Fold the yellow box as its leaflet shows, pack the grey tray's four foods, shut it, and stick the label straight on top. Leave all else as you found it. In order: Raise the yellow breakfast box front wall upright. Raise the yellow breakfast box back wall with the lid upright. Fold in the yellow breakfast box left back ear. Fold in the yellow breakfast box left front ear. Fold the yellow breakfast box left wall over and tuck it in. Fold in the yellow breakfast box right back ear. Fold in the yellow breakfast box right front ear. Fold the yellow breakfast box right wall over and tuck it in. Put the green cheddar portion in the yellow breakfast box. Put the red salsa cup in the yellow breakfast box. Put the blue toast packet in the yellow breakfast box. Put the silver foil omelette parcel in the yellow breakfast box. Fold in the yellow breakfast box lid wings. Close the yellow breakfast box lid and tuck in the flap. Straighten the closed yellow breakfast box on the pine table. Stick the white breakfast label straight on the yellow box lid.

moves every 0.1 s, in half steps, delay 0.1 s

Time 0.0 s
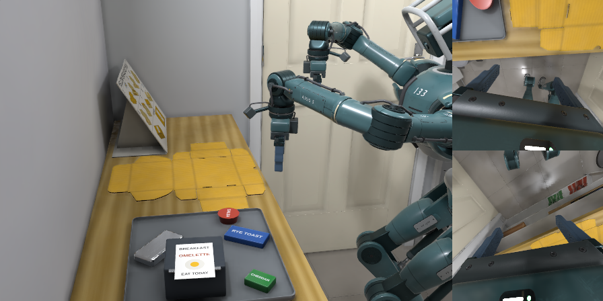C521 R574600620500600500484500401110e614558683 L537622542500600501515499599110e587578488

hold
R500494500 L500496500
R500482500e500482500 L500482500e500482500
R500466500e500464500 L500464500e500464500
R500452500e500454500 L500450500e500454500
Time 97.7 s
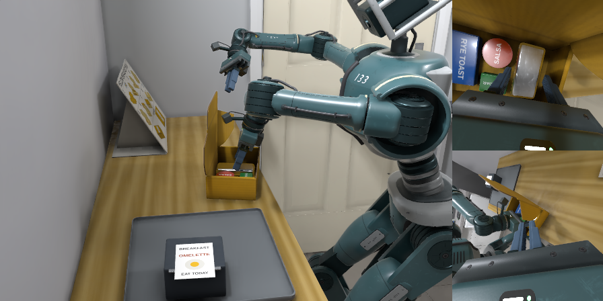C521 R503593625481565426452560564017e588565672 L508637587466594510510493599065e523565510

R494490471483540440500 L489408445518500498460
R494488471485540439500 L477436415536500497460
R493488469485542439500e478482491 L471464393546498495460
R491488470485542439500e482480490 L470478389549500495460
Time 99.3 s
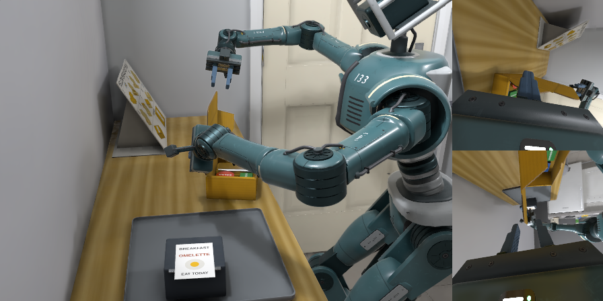C521 R496584602488550414599508491034e576554665 L478613537471550582506416554000e538580433

L500500507500500500500
hold
R500500500500500500500
hold
hold
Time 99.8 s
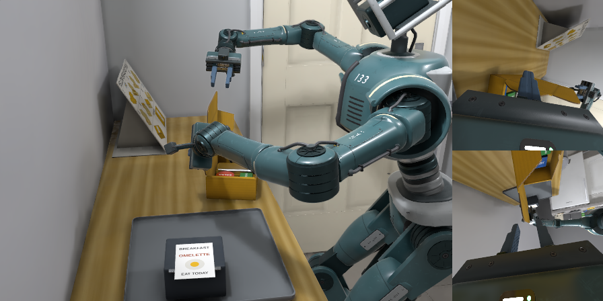C521 R496583602488550414599505489034e576554665 L478613538471550582506416554000e537580433

R496508486
R492522465
R489532448500498500500
R487532445
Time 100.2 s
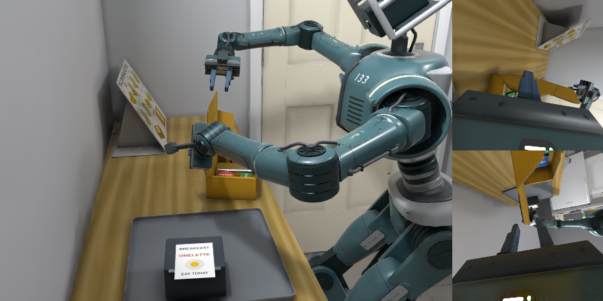C521 R494587596488550414599506490034e573555664 L478613538471550582506416554000e537579433

R488524458 L503500501
L509500504500498500500
L511500503
R501498502
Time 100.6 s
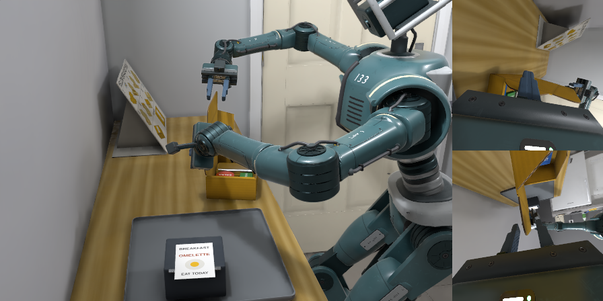C521 R493590590489550414599506490034e570555662 L479613539470550581506416554000e538579433

R500500500
R500500500500500500466
hold
R500500500
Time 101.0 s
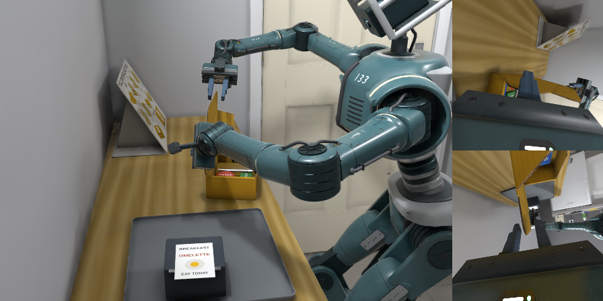C521 R493590590489550414599506490020e570555662 L479613539470550581506416554000e538579433

hold
hold
hold
hold
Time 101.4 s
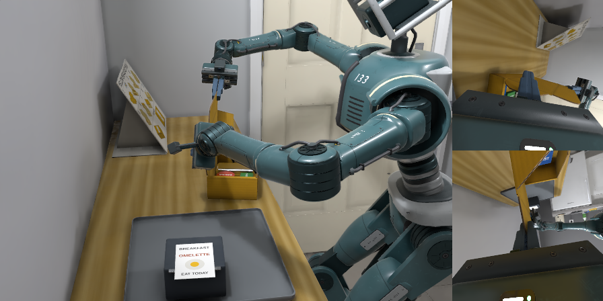C521 R493590590488550414599506490002e570555662 L479613539470550581506416554000e538579433

hold
R516506499503500536500 L531502497499498503500
R531510497507500571500 L564504493499498506500
R540516496510500588500 L581506497495496508500e527474471
R532522499509500589500 L575510507494494509500
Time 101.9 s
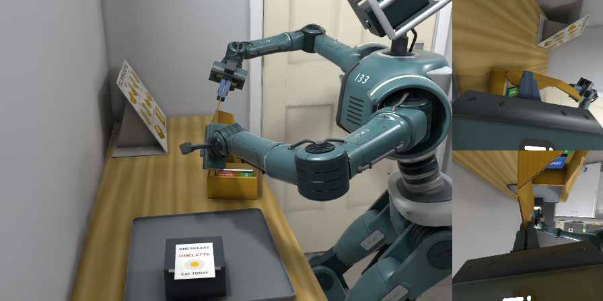C521 R499591589471545415590543492002e582560669 L489614538466550580507417555000e542576428

R523524500509504589500 L565510528495494510500
R522528501508506585500 L553510542496494509500
R514526500508506573500 L530504547497496507500
R510524501506506562500 L512500542497496507500
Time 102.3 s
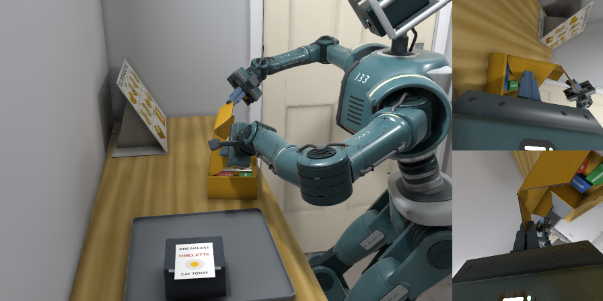C521 R504596589450525417551586496002e595572674 L500615545459550576510420558000e540581431

R507520500505504553500 L502498537497496507500
R507520500506502551500 L498498530
R506520499506502551500 L493498523498498504500e482504523
R506520499506502551500 L493498519498498504500e484500520
